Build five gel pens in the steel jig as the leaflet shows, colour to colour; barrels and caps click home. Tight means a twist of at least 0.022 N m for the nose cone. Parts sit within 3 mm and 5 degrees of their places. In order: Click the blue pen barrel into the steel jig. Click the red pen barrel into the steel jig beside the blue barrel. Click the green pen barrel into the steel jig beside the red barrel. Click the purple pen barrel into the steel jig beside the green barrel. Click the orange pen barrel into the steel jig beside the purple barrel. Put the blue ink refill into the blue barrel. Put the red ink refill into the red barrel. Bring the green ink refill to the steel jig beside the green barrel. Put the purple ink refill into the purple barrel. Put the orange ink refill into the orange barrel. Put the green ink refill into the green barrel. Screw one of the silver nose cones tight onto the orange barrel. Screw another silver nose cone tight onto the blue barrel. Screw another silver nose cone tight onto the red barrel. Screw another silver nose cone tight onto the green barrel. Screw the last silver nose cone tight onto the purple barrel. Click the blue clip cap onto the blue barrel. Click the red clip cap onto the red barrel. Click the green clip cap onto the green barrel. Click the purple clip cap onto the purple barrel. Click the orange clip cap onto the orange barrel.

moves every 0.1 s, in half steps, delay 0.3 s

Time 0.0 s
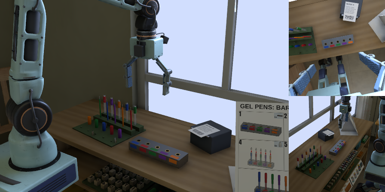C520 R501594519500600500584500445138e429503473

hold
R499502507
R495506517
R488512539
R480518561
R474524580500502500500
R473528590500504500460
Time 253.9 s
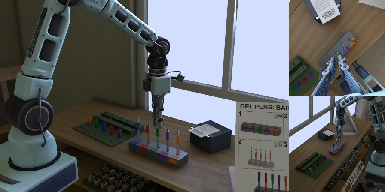C520 R510627525500600500525500403010e445509490

R500502500501616499500
R500502500500616500500
R501502501500618500500
R500502500500610500500
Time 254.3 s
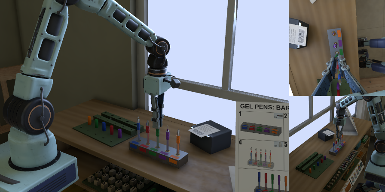C520 R510627525500600500442500418010e443510493

R500502500500596500500
R500502500500578500500
R500502500500562500500
R500502500500548500500
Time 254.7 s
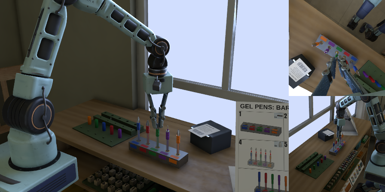C520 R510627525500600500401500488010e441510497

R500502500500536500500
R500502500500530500500
R500502500500528500500
R500502500500526500500
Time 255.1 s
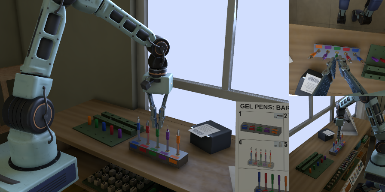C520 R510627525500600500405500531010e440511499

R500502500500518500500
R500502500499512499500
R500502500499510499500
R500500500500498500500
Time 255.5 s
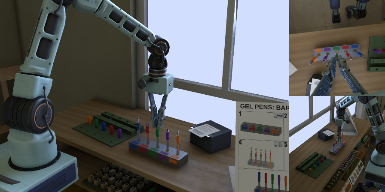C520 R510627525500600501413500550010e439511501

hold
hold
hold
hold
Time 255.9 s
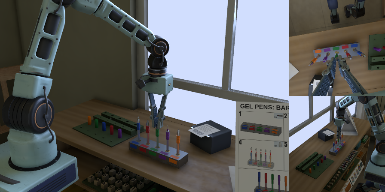C520 R510627525500600500414500552010e439511501

R500500500500506500500
R500502500500514500500
R500502500500518500500
R500504500500518500500
R500504500500512500500
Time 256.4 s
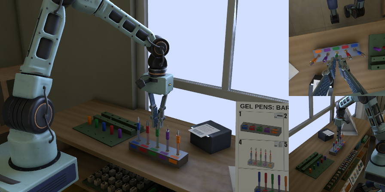C520 R510627525500600500416500554010e439511501

hold
hold
R500500500
hold
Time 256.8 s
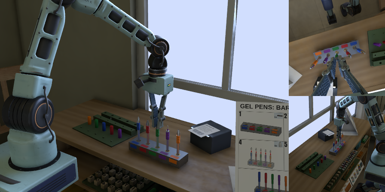C520 R510627525500600500422500562010e439512502

hold
hold
R500500500500500500510
hold
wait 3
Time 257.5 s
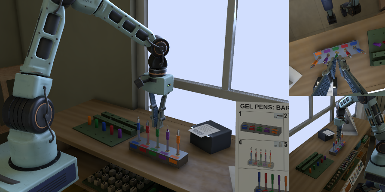C520 R510627525500600500422500562012e439512502

R500492500
R500478500
R497458503
R495442509
R482450525500494500500
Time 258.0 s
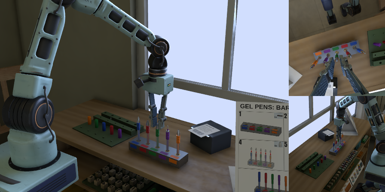C520 R510626525500600500422500562020e438511502

R466470542500486500500
R451488564500472500500
R440496575500460500512
R434504584500448500500
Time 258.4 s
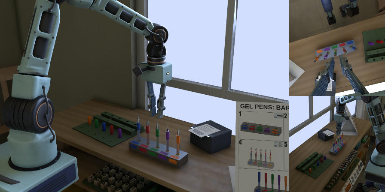C520 R508616527500600501421500561020e435509497

R434510584500442500500
R434524584499436501500
R436536580500434500500
R438546579501432501500
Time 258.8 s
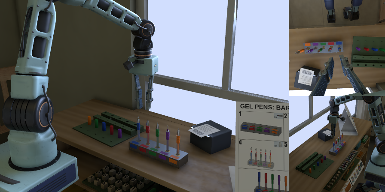C520 R496615543500600500407500537028e430508497

R440548578501432501500
R441550574501434501500
R441552574501438501500
R441550574503442500500
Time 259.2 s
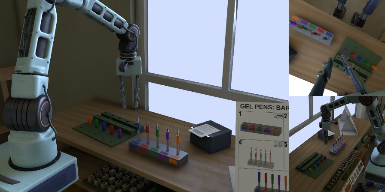C520 R482622561500600500401500487032e428511504

R441552574501448499500
R445550569501460499500
R452548562501472501500
R466538545501484501500
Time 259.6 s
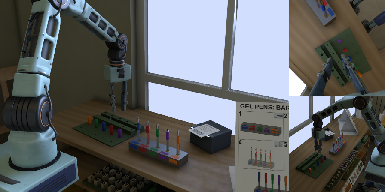C520 R469633577500600500418500443032e428516515

R479528525
R490516510
hold
hold
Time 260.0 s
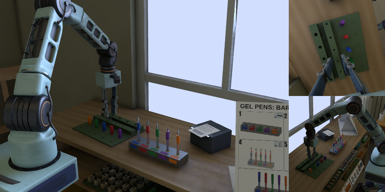C520 R459643590500600499433499426032e427524525

hold
R503510500
R503522500
R501532501
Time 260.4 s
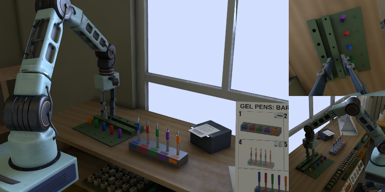C520 R458645591500600500433500426032e426525526

R500536500
R500530500
R499522501
R496510504
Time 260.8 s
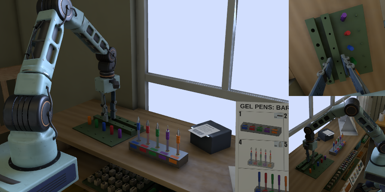C520 R458649591500600500433500426032e427527528

R492504506
R488500510
R485498513
R485498516
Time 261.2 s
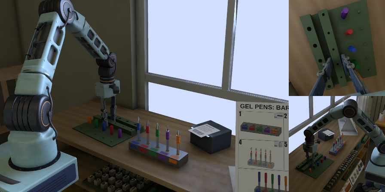C520 R458654591500600500433500426032e427529530

R483500515
R483500515
R483500515
R483500515
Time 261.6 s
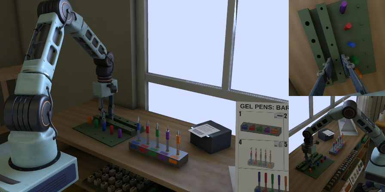C520 R455654594500600500433500426032e426530531

R483500515
R483500515
R482500516
R482500516
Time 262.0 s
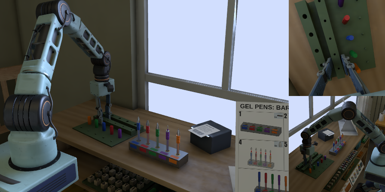C520 R451654597500600500433500426032e424531533

R483500515
R485500516
R483500515
R486500512
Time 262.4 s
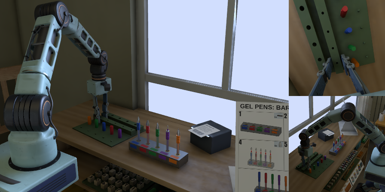C520 R447654601500600500433500426032e422532534

R490500510
R494500506
hold
hold
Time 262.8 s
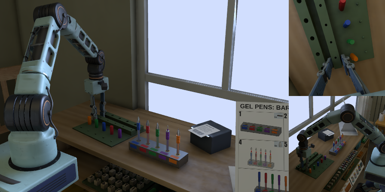C520 R444654604500600500433500426032e421534535

hold
R499500501
R497500503
R496500504
R496500504
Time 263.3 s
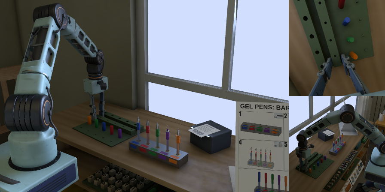C520 R443654604500600500433500426032e420534536

hold
R500498500
R501490499
R503478497
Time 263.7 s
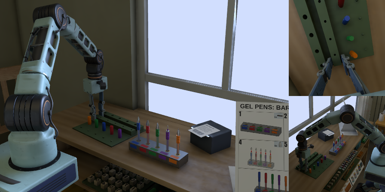C520 R442654605500600500433500426032e420535536

R503468503
R500466511
R498478531
R497492547
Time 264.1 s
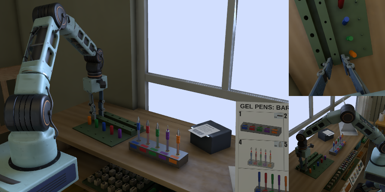C520 R443652605500600500433500426032e420533535

R498502545
R498502531
R499500516
hold
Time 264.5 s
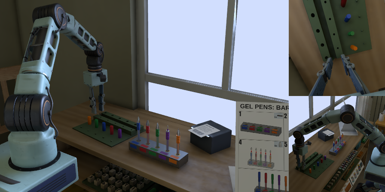C520 R442647611500600500433500426032e420536537

hold
R499506501
R499514504
R499526504
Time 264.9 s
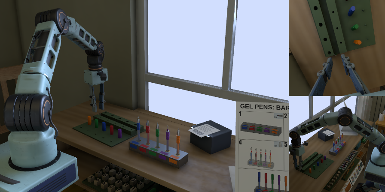C520 R442647615500600500433500426032e420539539

R500532503
R499528501
R500518500
R501508499
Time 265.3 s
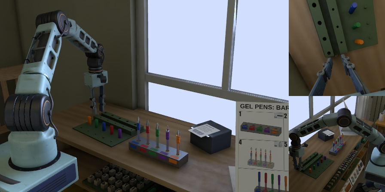C520 R442651616500600500433500426032e420541540

R503502497
R503500497
hold
hold
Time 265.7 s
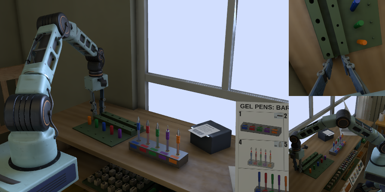C520 R442654616500600500433500426032e420542542

R500500500500498500468
hold
R500500500500500500500
hold
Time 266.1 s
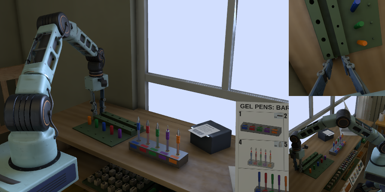C520 R442654615500600500433500426032e421542541

hold
hold
hold
hold
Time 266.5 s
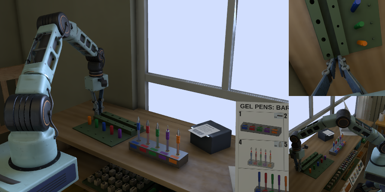C520 R442654616500600500433500425010e421542541

R497496503
R496490504
R497484503
R500478500
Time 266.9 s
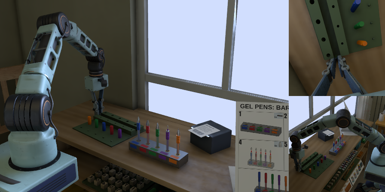C520 R442654616500600500433500425010e421542541

R504468493
R512456484
R529450464500494500500
R548450444500486500500
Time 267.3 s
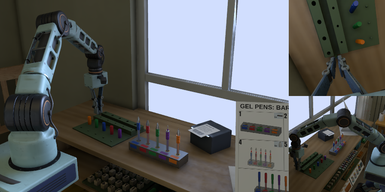C520 R442650616500600500433500425010e420541541

R559456429500460500500
R563464425497432500500
R564468423497414500500
R564468423497402500500
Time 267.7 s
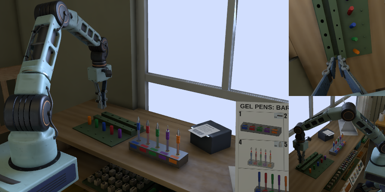C520 R450640607500600501440501420010e422532533

R559470426499396499500
R553472432499396499500
R553474435497394500500
R554474438497394500500
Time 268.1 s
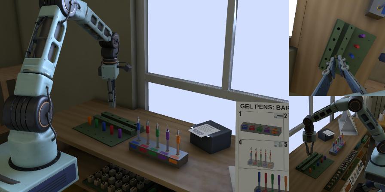C520 R463633590500600501503501400010e432521521

R551476441497394500500
R548476441500394500500
R547476442500394500500
R547474442499394499500
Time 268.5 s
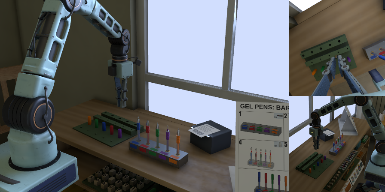C520 R475627576500600500573500432010e439515509

R548476444499394499500
R548478444497394500500
R549476439499394501500
R549478439500394500500
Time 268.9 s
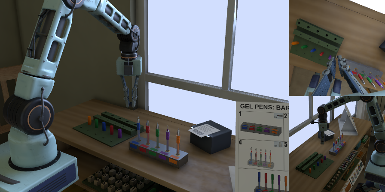C520 R485622564500600500600500504010e443511498

R552482436500392500500
R553488435499394499500
R558494431499394499500
R562498423499394499500
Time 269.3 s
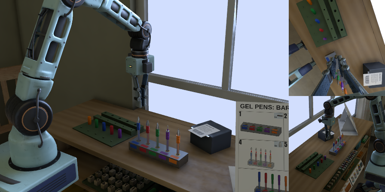C520 R496617551500600501567500574010e446509489

R564500420500400500500
R564502423500410500500
R554506438499436499500
R538510454499458499500e522506477
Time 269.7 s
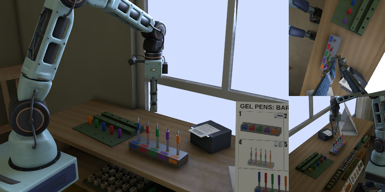C520 R509615535500600500495500600010e449509482

R529512464499472499500e530510465
R521514475500484500500e527510468
R512518487
R503514497
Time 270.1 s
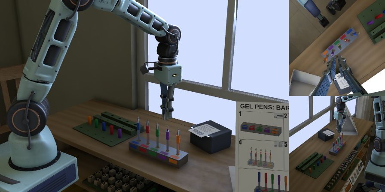C520 R519617522500600500453500588010e454510476

hold
hold
hold
R500508500
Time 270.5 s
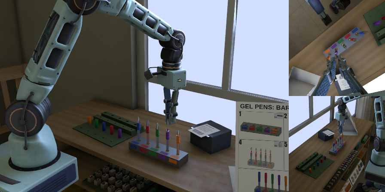C520 R521620520500600500449500586010e458511472

R500516500
R500524500
R500528500
R500526500
R500518500
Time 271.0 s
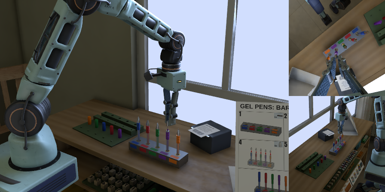C520 R521622520500600500449500586010e459512472

R499510501
hold
hold
hold
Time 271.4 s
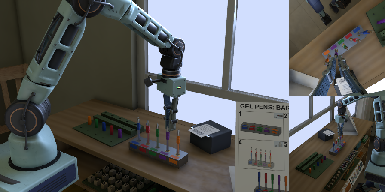C520 R521626520500600500449500586010e461513473

hold
R497508500
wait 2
R499508499
hold
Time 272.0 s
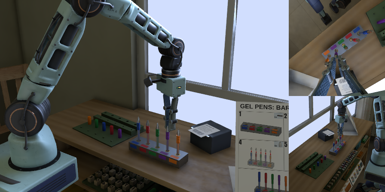C520 R521626520500600500449500586010e461513473

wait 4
R499508499500524500500
R500508497500552500500
R500506494500582500500
R500506492501604501500
R498506490501614501500
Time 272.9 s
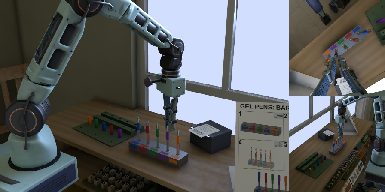C520 R521626519500600500455500589010e460513473

R497506492500618500500
R496506493500618500500
R493506493500618500500
R491506495501618501500
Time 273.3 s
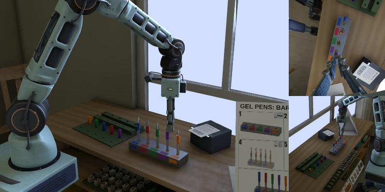C520 R522626518500600501524499597010e458512476

R491504497501618501500
R490504499500618500500
R492504500500614500500
R493504502500586500500
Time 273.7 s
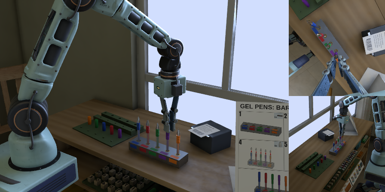C520 R520626516500600501590499543010e455511479

R496504502501556501500
R497504503500542500500
R499504501500540500500
R497504503500540500500
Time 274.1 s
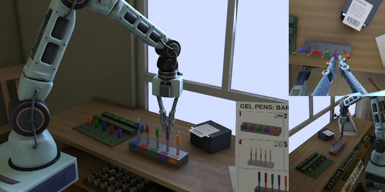C520 R518627516501600500595500468010e452510482

R496504502500546500500
R496504504500572500500
R494504506501600501500
R496502507501614501500
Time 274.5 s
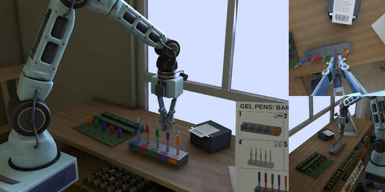C520 R518627516500600500581500441010e451510483

R497502509501616501500
R500502511500618500500
R502502510500618500500
R505502510501618501500
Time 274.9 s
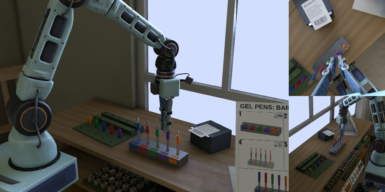C520 R517627517500600501527500404010e449510486

R506502508501618501500
R507502507500616500500
R507502507501618499500
R507502504501618499500
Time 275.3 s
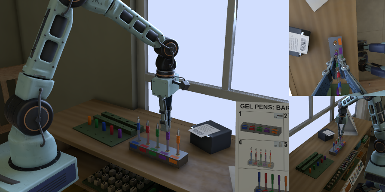C520 R517627519500600500443500418010e448511491

R509500503501618499500
R510500498501618501500
R510500498501618501500
R508500494500616500500
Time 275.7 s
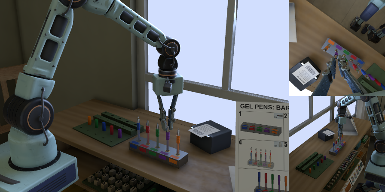C520 R519627521500600500400500490009e447512496

R506500494499612499500e493506519
R503500494500592500500e495506517
R501500496500566500500e489510529
R501500499500536500500
